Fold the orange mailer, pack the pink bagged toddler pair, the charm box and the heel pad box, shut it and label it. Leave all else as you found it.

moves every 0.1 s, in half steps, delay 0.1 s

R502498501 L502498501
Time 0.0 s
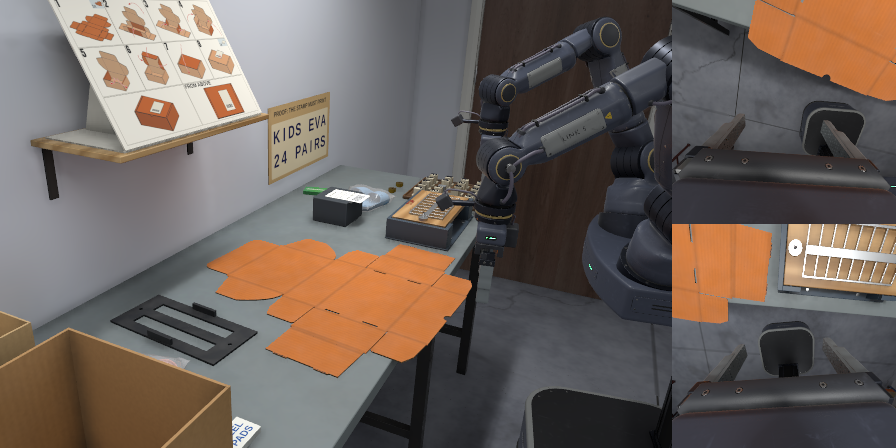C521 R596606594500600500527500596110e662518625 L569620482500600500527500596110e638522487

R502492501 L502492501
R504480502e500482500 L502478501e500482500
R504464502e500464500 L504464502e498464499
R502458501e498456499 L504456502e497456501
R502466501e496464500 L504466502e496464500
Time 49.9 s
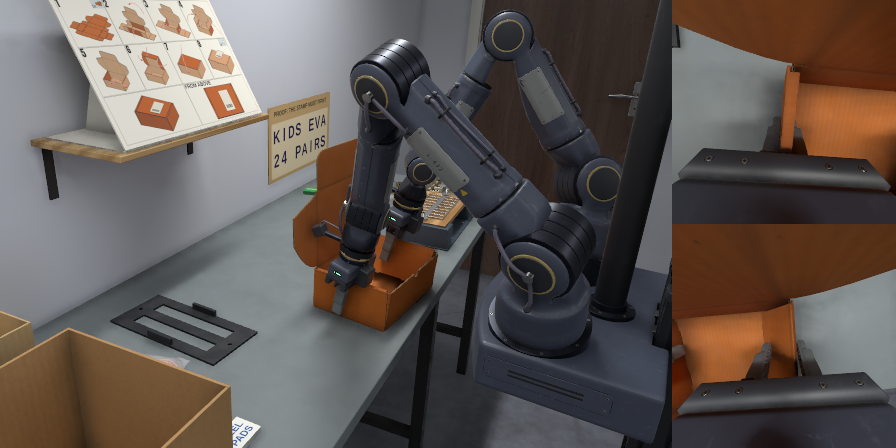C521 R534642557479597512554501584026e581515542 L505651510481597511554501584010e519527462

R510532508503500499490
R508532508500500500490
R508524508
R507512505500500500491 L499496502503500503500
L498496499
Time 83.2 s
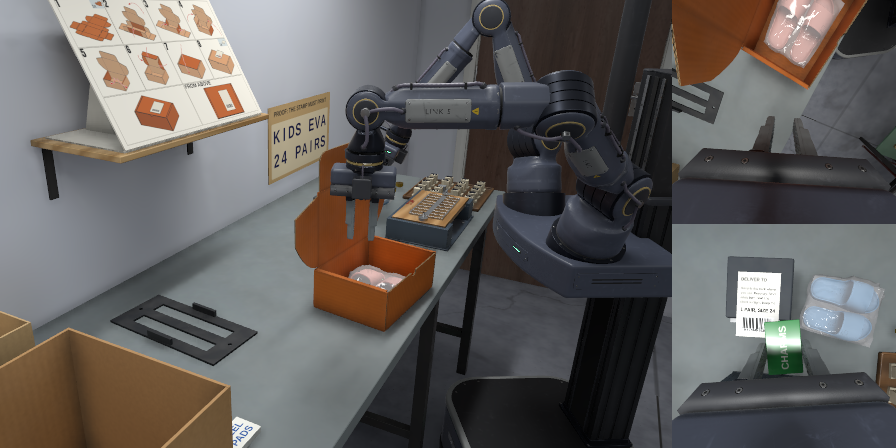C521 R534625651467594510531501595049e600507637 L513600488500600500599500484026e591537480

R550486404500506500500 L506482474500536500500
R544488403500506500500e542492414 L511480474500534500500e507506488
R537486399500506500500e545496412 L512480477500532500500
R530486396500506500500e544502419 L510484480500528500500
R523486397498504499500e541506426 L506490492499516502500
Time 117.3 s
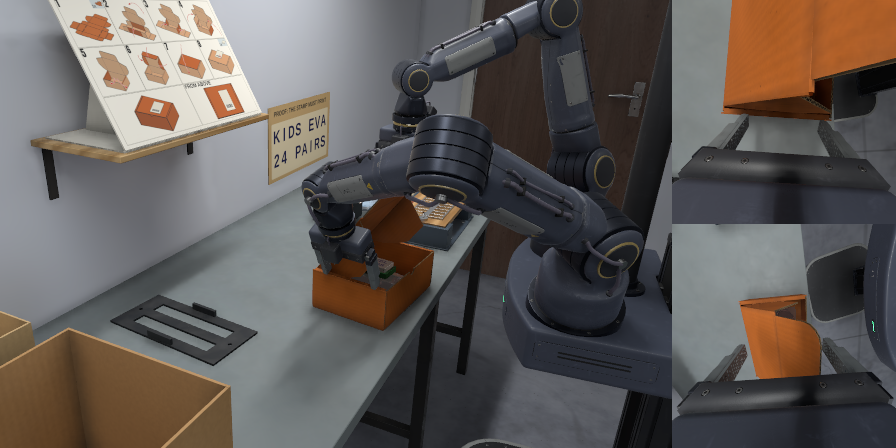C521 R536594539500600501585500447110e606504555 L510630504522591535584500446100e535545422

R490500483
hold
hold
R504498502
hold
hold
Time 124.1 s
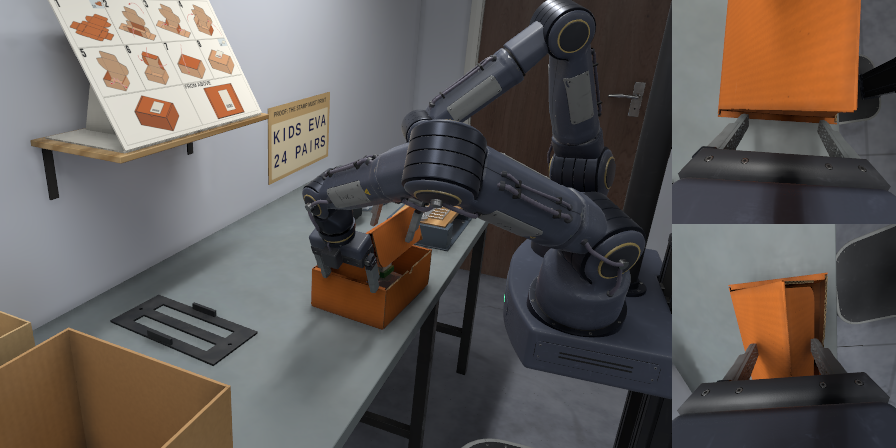C521 R532618536483598511584520450076e602509527 L510632506521591536585501447100e534547424

R510538496498500499500
R516538493498500495500
R518536492495500491500
R522530489491500485500
R524524488489500480500
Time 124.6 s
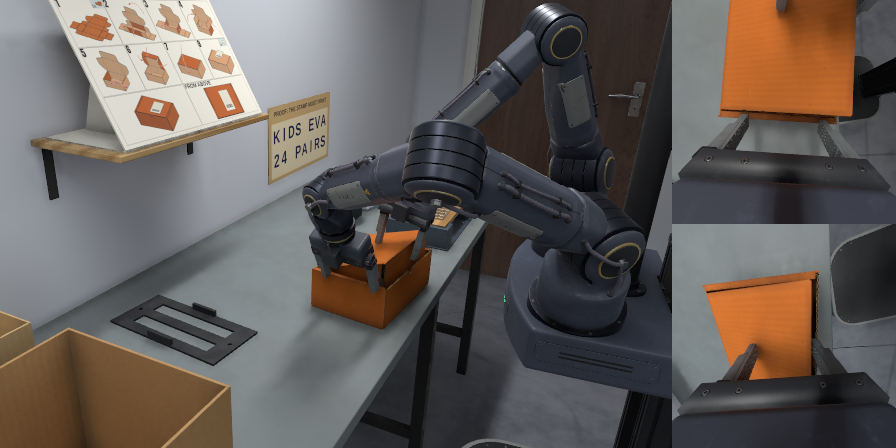C521 R536627534485598509584518449077e598512525 L510632506521591536585501447100e533547424

R524522488489500480500
R516518492491500485500
R510518496492500488500
R508516497494500489500
R504510500
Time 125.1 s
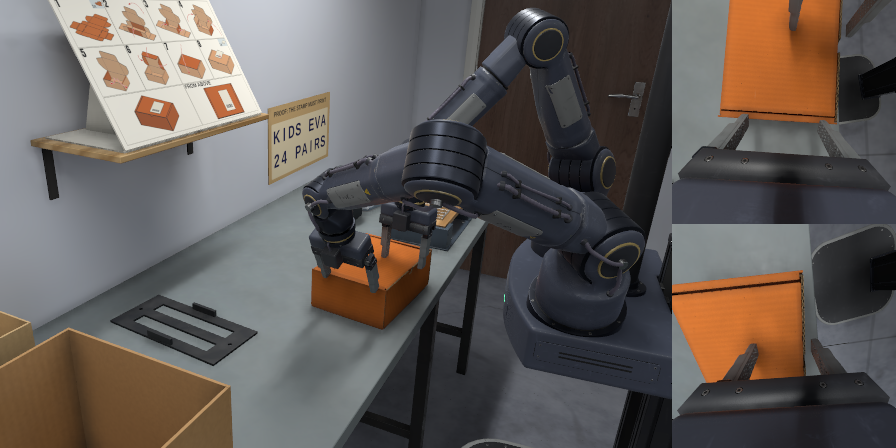C521 R539632531498600501586502448076e592514530 L510632506521591536585501447100e534547424

R504508500
hold
hold
R506492502500498500500
R506474511502498505460
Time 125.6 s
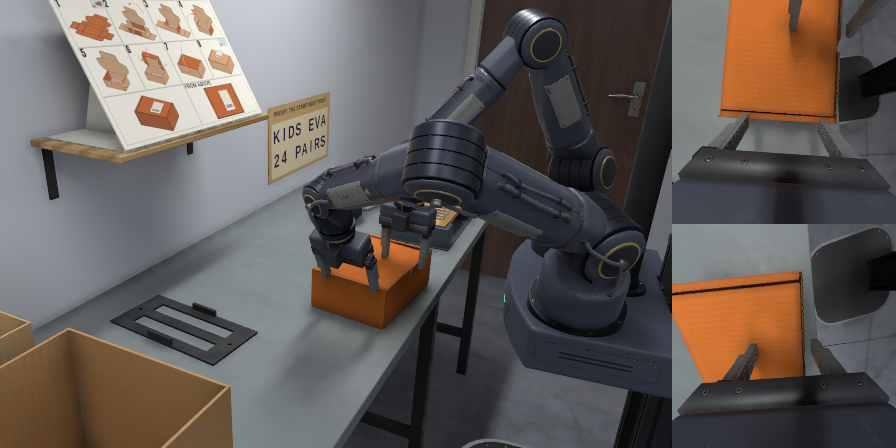C521 R539632531499600501586502448076e591515530 L510632506521591536585501447100e533547424

R503450534505498513460
R503438560509498519460
R504450586512498522500
R502468600514498523462
R501476608514498523500
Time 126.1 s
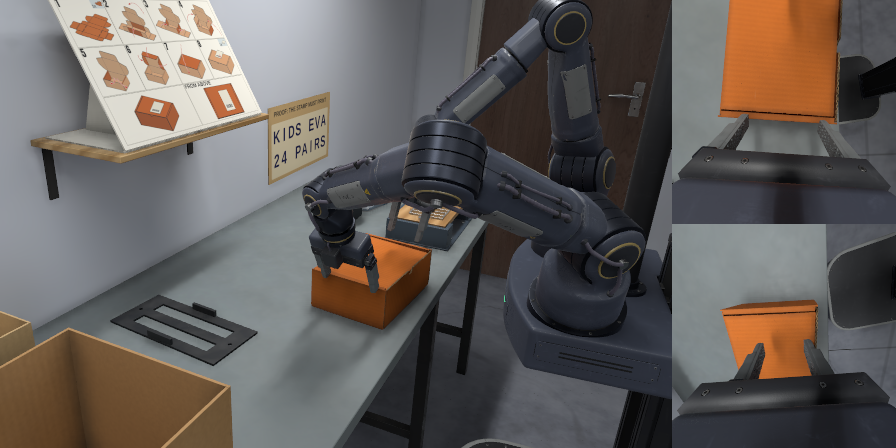C521 R540620546483598509585519451049e603507534 L510632506521591536585501447100e533547424

R501478608512498522500
R502482611512498522500
R502488611514498523500
R500492610513498525500
R500496610512498524500
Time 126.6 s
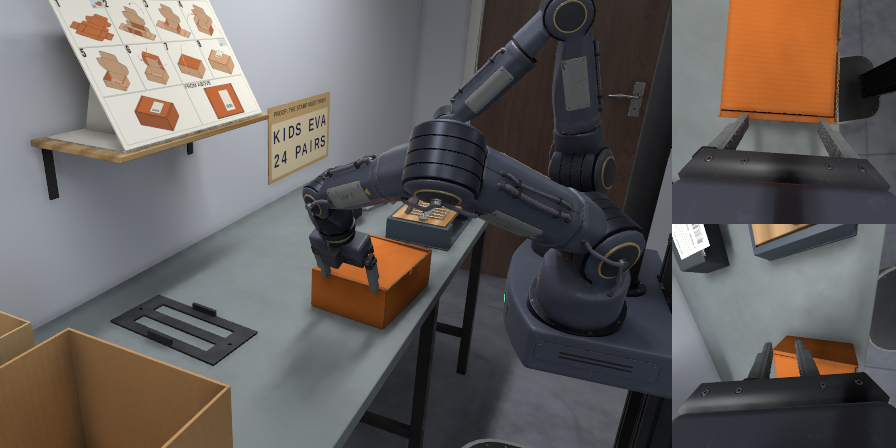C521 R541616576462590520579543457032e610503546 L510632506521591536585501447100e534547424

R499500612512498522500
R498502610514498523500
R500506610514498523500
R499510608512498522500e494520588
R498512610512498524500e489528589
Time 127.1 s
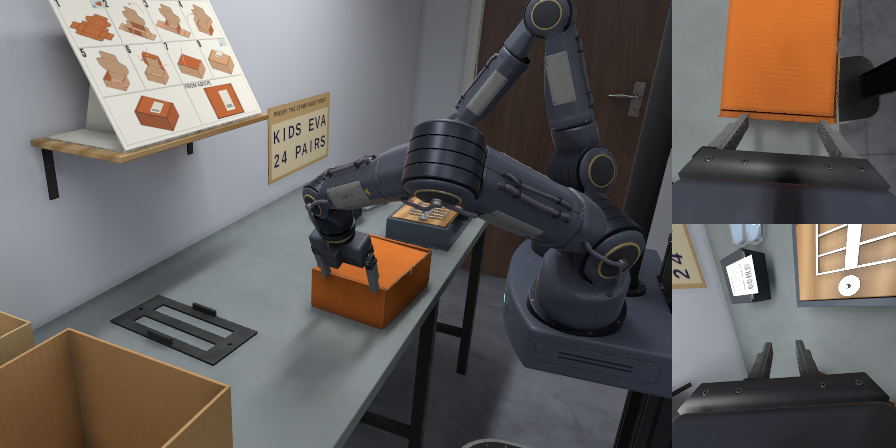C521 R540616606443577529569564465032e610504567 L510632506521591536585501447100e534547424

R499514608512498524500
R494518604512500522500
R487524601511500520500
R471534577507498514500
R460542555
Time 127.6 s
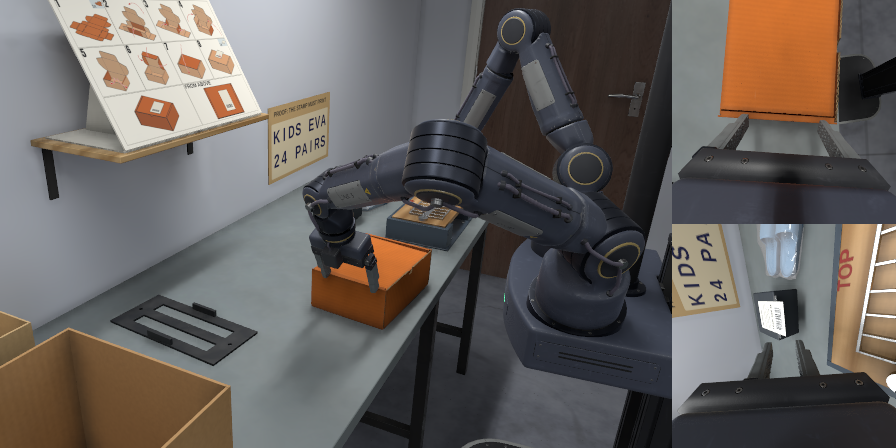C521 R536623635428560535554580474032e602517591 L510632506521591536585501447100e534547423

R462536534501500503500
R473524519e461528506
R486514507e475516498
R496504500
hold
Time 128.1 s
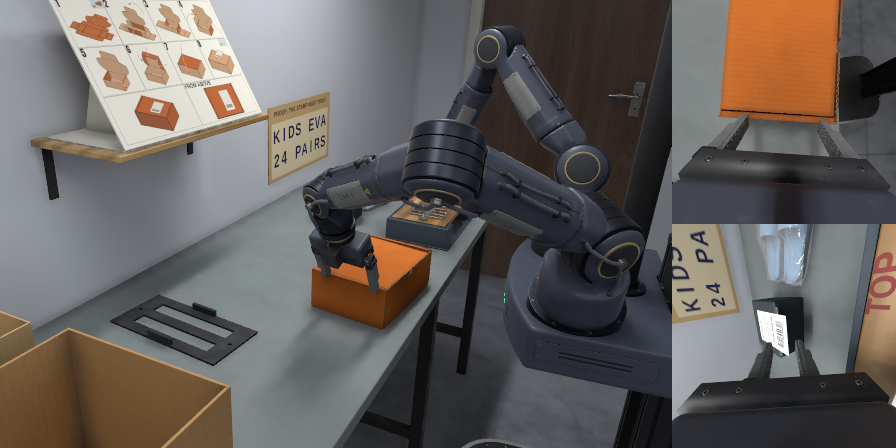C521 R530629640427559535553581475032e593523594 L510632506521591536585501447100e534547424

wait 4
R501498498
hold
hold
hold
R490508504
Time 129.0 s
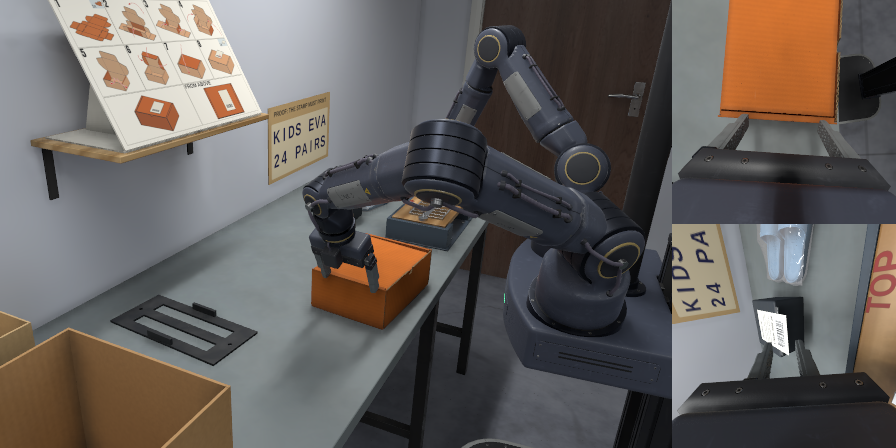C521 R530628640427559535553581475032e594523594 L510632506521591536585501447100e534547424

R479518509
R474524511500502500500
R471524514
R473520513
R480512511500500500468
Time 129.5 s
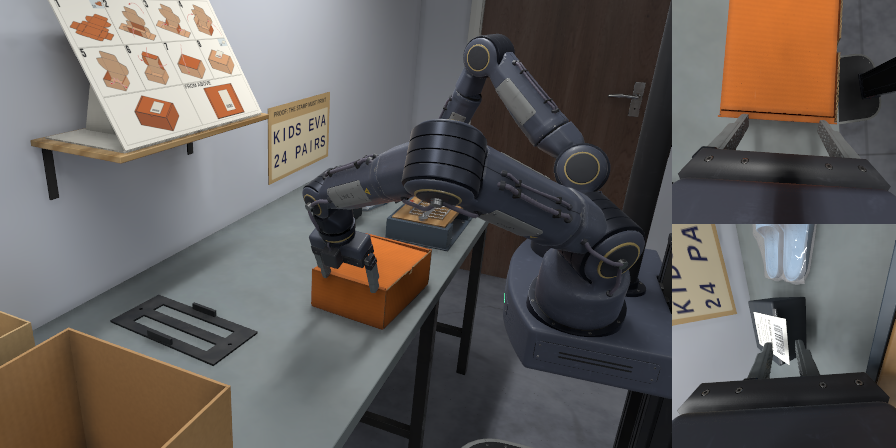C521 R523634643428559536553581474032e588528595 L510632506521591536585501447100e534547424

R489502506
R497494501
R501488498
R501486498
R500488500
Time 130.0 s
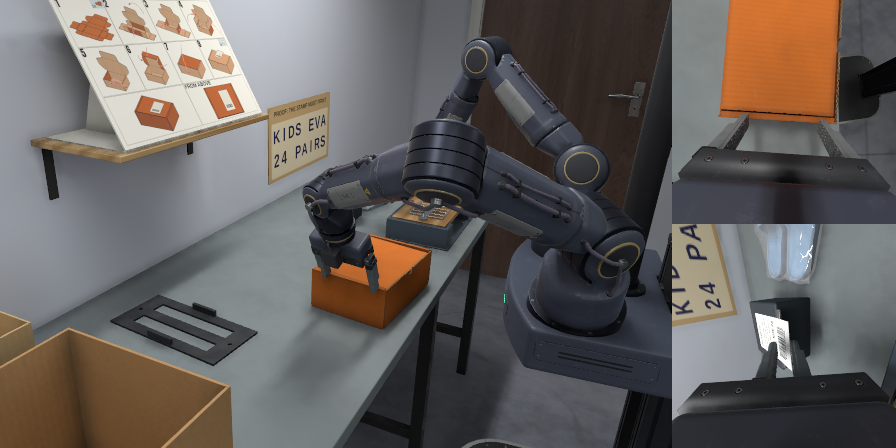C521 R522633643428559536553581474004e588529596 L510632506521591536585501447100e534547424

R497488503501500503500
R497490501501500503500
R491474505503500508500
R484454508505500513500e505488489
R478446511507500516500
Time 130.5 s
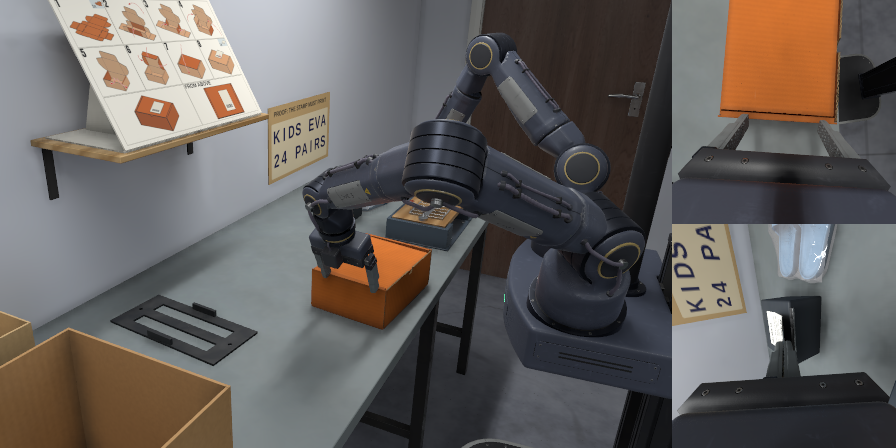C521 R520627644424554537549584477000e590527595 L510632506521591536585501447100e534547424

R482438508507500514500
R485432500507500514500
R492440471506502511500
R502456438
R507472410501502503500e505464440
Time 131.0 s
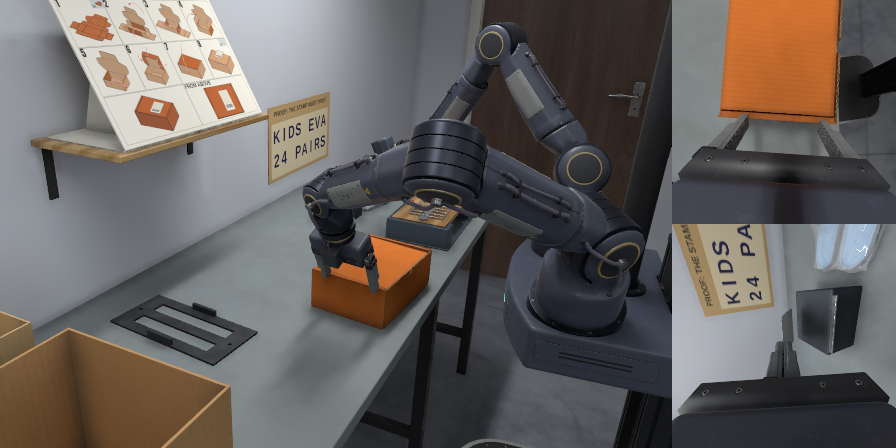C521 R516611639419543540539590481000e594519588 L510632506521591536585501447100e534547424

R511484394e498468432
R513490391500502500500
R514490391500504500500
R514492391
R513492389500502500500
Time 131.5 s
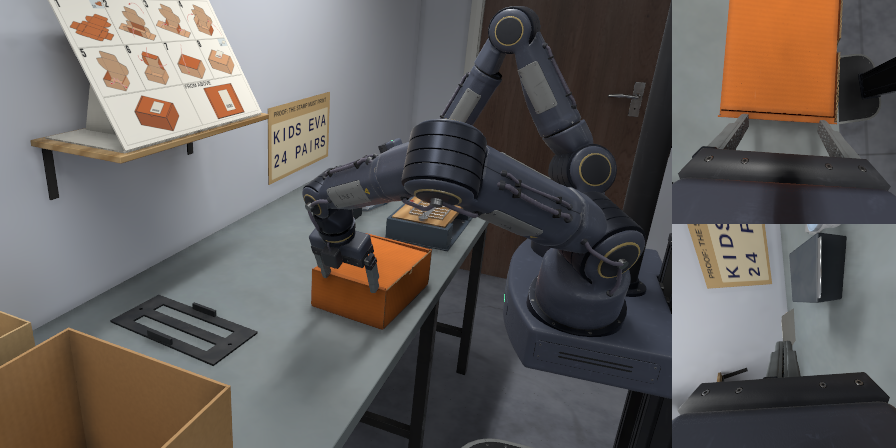C521 R519607613420542542538591481000e594512573 L510632506521591536585501447100e534547424

R514494391500504500500e503486415
R516496394e504490411
R517496390500502500500e509492409
R517496390500502500500
R517496390500504500500
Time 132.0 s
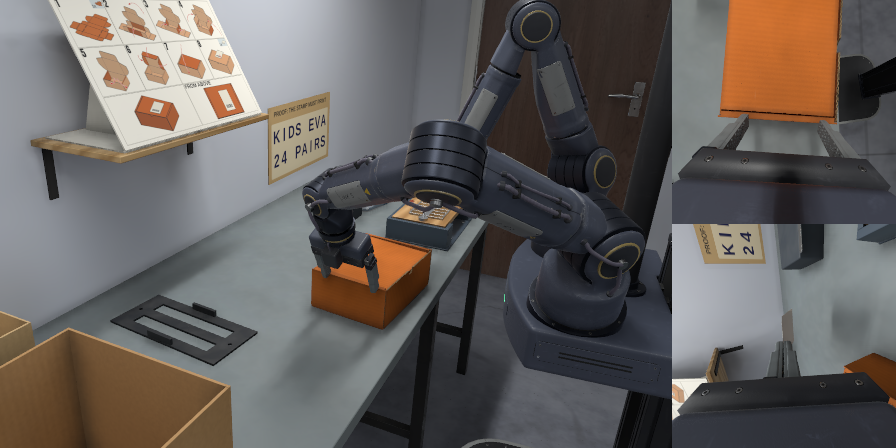C521 R523606579421542544537591480000e597508546 L510632506521591536585501447100e534547424

R518498393
R520500394
R522500394500502500500
R521500392500504500500
R520504394
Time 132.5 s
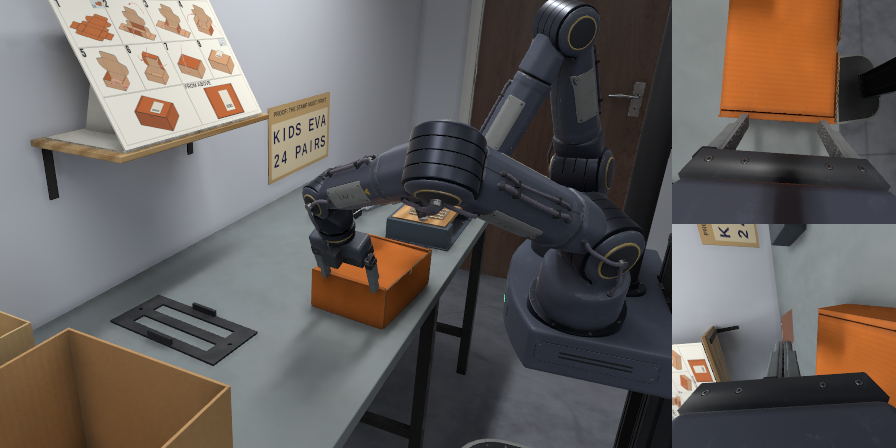C521 R528605552422542546537591480000e604509527 L510632506521591536585501447100e534547424

R519514413e526518437
R514522434498502499500
R507530462
R503534488
R502522501
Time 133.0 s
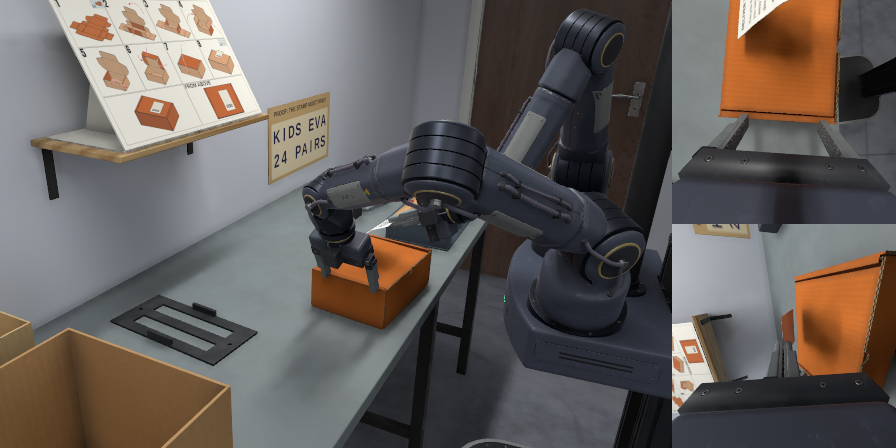C521 R531611534423542547537591479000e609514511 L510632506521591536585501447100e533547424

R501508503
hold
hold
hold
hold
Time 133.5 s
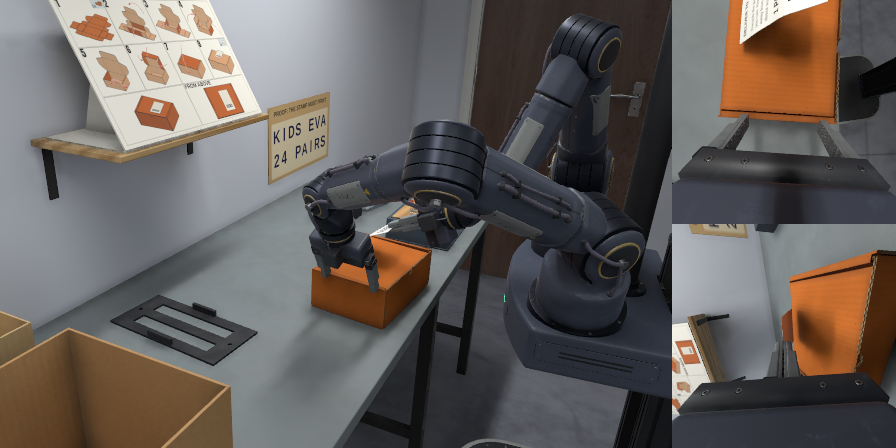C521 R532613534423543547537590479000e607516509 L510632506521591536585501447100e533547424

R499500502
R498500504
hold
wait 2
R502510501
R504522502
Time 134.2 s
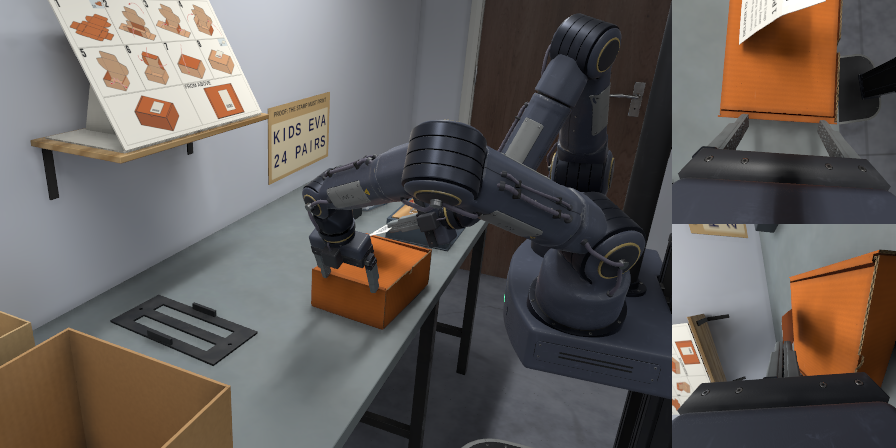C521 R531613534423543547537590478000e606517509 L510632506521591536585501447100e533547424

R506526500
R510528497
R511530494
R511530494
R513528495
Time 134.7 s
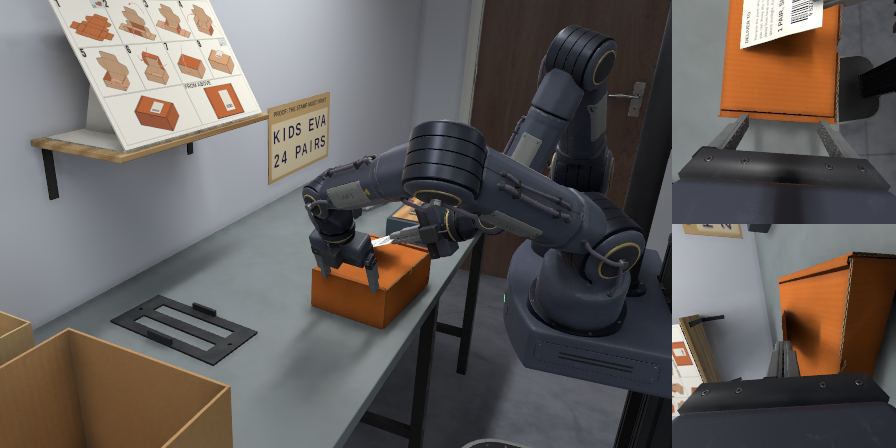C521 R533621533423542547537591479000e603522503 L510632506521591536585501447100e533547424

R512528496
R508526497
R504524500500500500514
R502514501
hold
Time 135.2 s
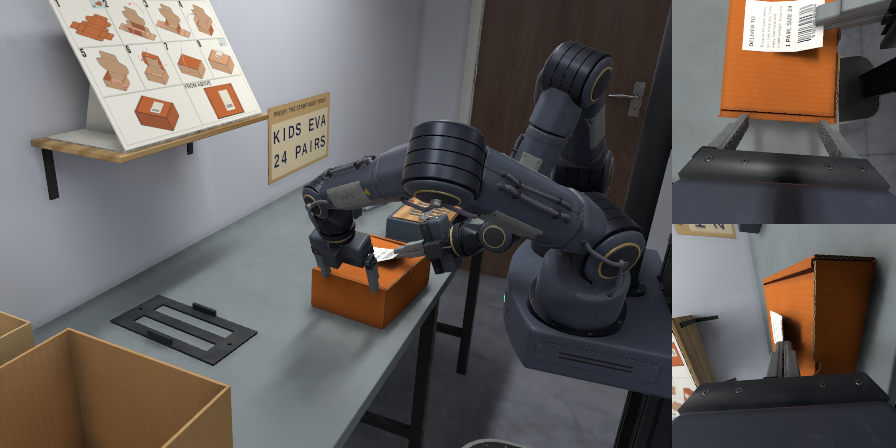C521 R535627532423542547537591479000e601527499 L510632506521591536585501447100e533547424

hold
hold
hold
hold
R502498501
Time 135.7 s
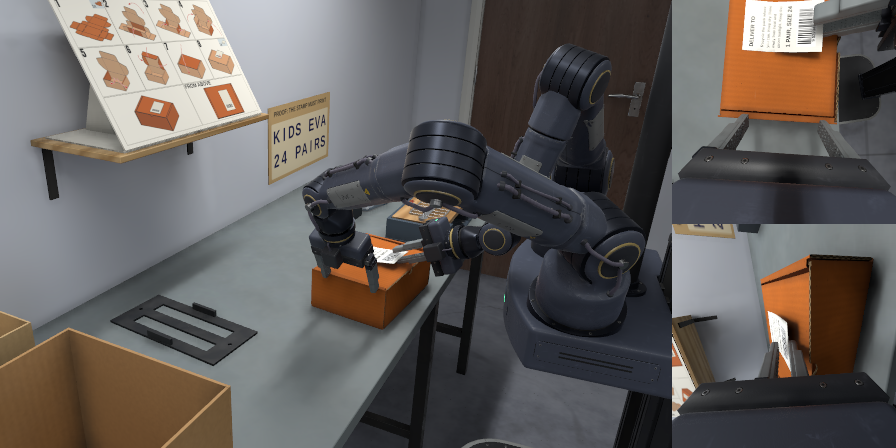C521 R535628532423542547537591479014e600528498 L510632506521591536585501447100e533547424

hold
R502498501
R502496501
R508492497497500497500e514490503
R516490492496500494500e521478513
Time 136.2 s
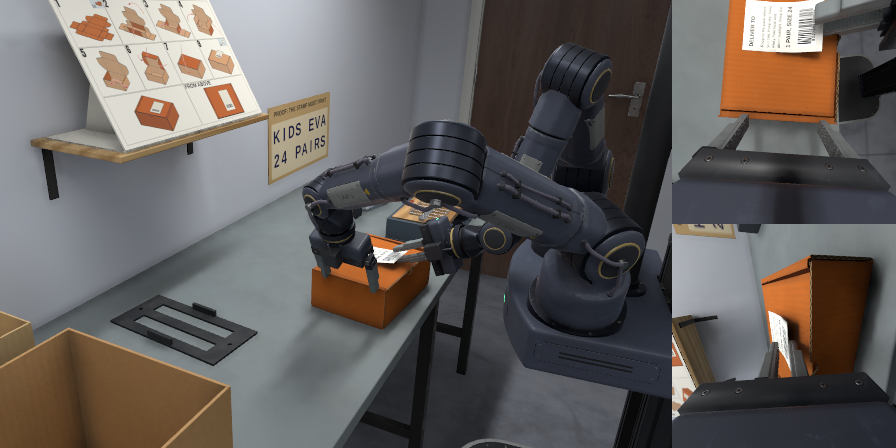C521 R536627531423543547537590478014e602526499 L510632506521591536585501447100e533547424

R521486491493500491500e521466528
R516484493491502485500
R493488506492502484500
R470496520491500485500
R456500529493500486500
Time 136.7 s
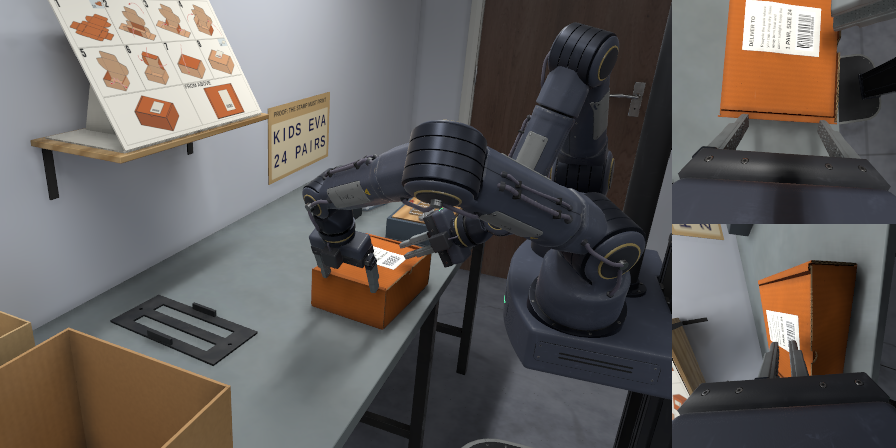C521 R537624531429555544547584472014e603518510 L510632506521591536585501447100e534547424

R447500534492500488500
R436502539492500488500
R432502544492500488500
R433502542493500491500
R441504538495498491500e467508532
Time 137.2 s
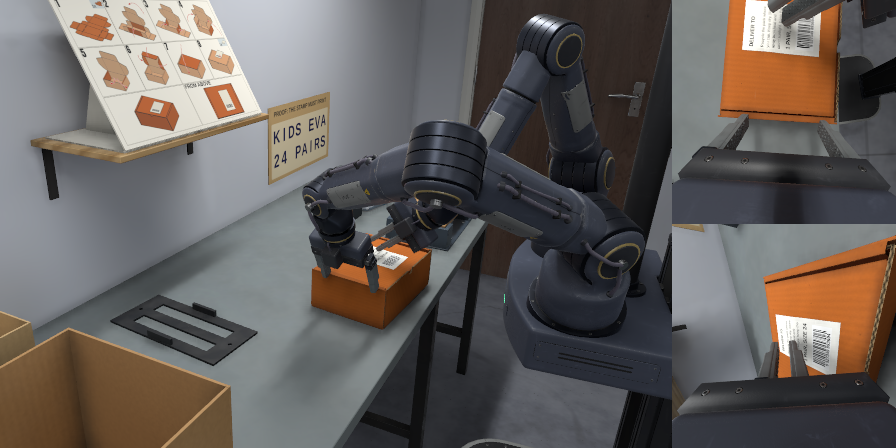C521 R521625541436566540556575466014e592517523 L510632506521591536585501447100e534547424

R459508526496498494500e473510517
R479512513497500497500
R493516506
R499516502
R501510503
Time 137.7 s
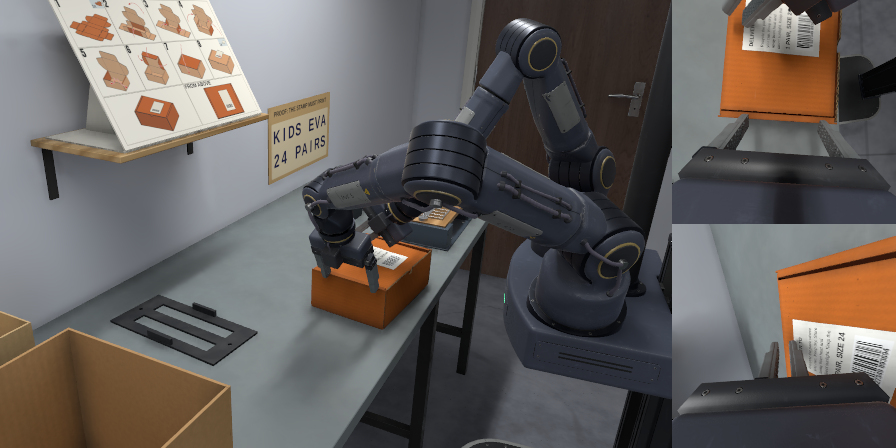C521 R513627545439569538560572465014e587519525 L510632506521591536585501447100e534547424

hold
hold
R513504495
R525504487
R542506476
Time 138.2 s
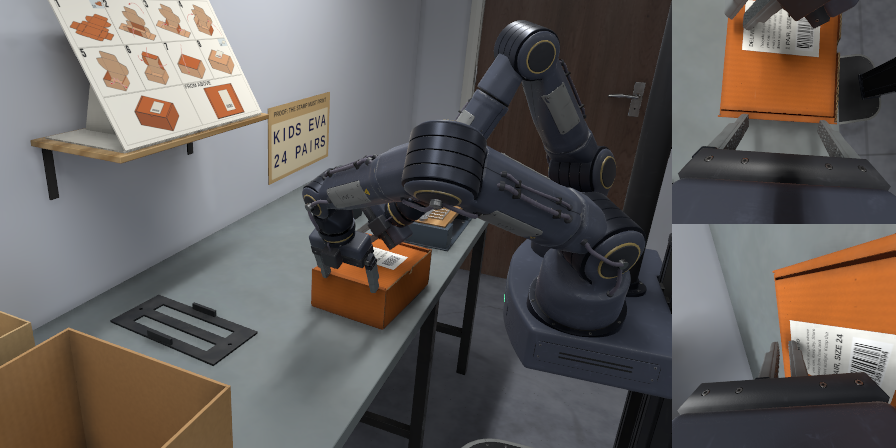C521 R513628545438569538559572465013e587519525 L510632506521591536585501447100e534547424

R553506470
R558506470
R559506468
R559506468
R556506469e530494475
